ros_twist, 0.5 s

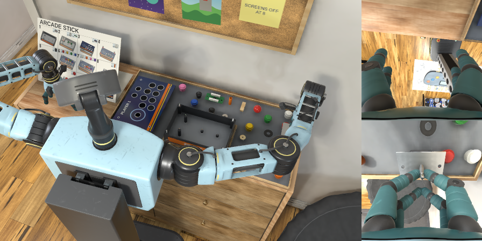R 474 -571 108, 0 0 -100, 100 -6 0, 2, tips 19 -9 130, 19 9 131, -19 5 130, -19 -5 130. L 331 354 161, 0 0 -100, 0 -100 0, 112, tips 19 66 131, 19 -66 131, -19 -66 131, -19 66 131. Base. Camera -392 -354 1227, 57 17 -81, 26 -96 -1

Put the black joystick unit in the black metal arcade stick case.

right_twist: {linear: {x: -0.024, y: 0.189, z: 0.071}, angular: {x: 0.00, y: 0.00, z: 0.00}}
right_gripper: {position: 0.000}
right_thumb: {thumb_x: 0.000, thumb_y: 0.000, thumb_z: 0.000}
right_index: {index_x: 0.000, index_y: 0.000, index_z: 0.000}
right_middle: {middle_x: 0.000, middle_y: 0.000, middle_z: 0.000}
right_ring: {ring_x: 0.000, ring_y: 0.000, ring_z: 0.000}
left_twist: {linear: {x: -0.001, y: 0.000, z: 0.000}, angular: {x: 0.00, y: 0.00, z: 0.00}}
left_gripper: {position: 0.112}
left_thumb: {thumb_x: 0.000, thumb_y: 0.000, thumb_z: 0.000}
left_index: {index_x: 0.000, index_y: 0.000, index_z: 0.000}
left_middle: {middle_x: 0.000, middle_y: 0.000, middle_z: 0.000}
left_ring: {ring_x: 0.000, ring_y: 0.000, ring_z: 0.000}
cmd_vel: {linear: {x: 0.000, y: 0.000}, angular: {z: 0.000}}
